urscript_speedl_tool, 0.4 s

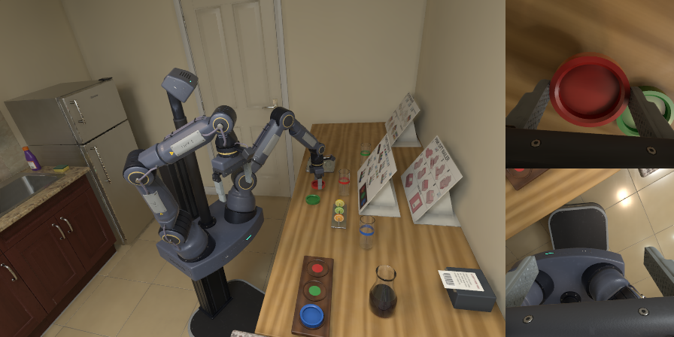R -118 486 776, 0 100 0, -65 0 -76, 110. L 252 929 1436, 1 100 1, 3 1 -100, 79. Base. Camera 991, -6 48 88, 99 13 0

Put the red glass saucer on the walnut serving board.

speedl(in_tool([0.000, 0.000, 0.000, 0.00, 0.00, 0.00]), a=5) # right
rq_move(0) # right
speedl(in_tool([-0.052, 0.224, -0.027, 0.00, -0.01, 0.12]), a=5) # left
rq_move(83) # left
set_base([0.000, 0.000, 0.000])
